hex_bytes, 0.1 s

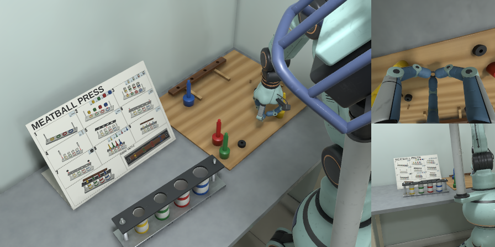R 268 1065 1046, 0 100 0, -100 0 -1, 10, tips 0 -13 132, 11 6 132, -11 6 132. Base. Camera 1128, 0 73 69, 100 0 0

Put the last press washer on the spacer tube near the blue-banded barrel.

8C48A677A7FF8087CCFFF800800800800800800800800800800800800
